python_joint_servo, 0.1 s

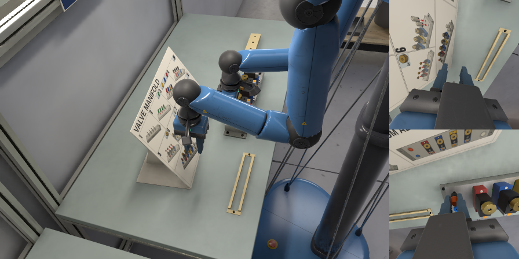R joints -48 5 97 0 -102 30, 340 71 82, 0 0 -100, 31 -95 0, 17. L joints 20 -12 125 0 -113 -92, 334 311 140, 1 0 -100, -95 -32 -1, 33. Torso joints 831. Base. Camera -110 828 953, 44 -52 -73, -82 -56 -9
right.servo_j([-0.834, 0.088, 1.689, -0.001, -1.776, 0.522])
right.gripper.move(0.017)
left.servo_j([0.358, -0.204, 2.181, 0.000, -1.972, -1.606])
left.gripper.move(0.033)
torso.move(0.831)
base.move(0.000, 0.000, 0.000)

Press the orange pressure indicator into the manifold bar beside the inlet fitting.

right.servo_j([-0.833, 0.087, 1.669, -0.001, -1.756, 0.521])
right.gripper.move(0.000)
left.servo_j([0.358, -0.203, 2.180, 0.000, -1.972, -1.606])
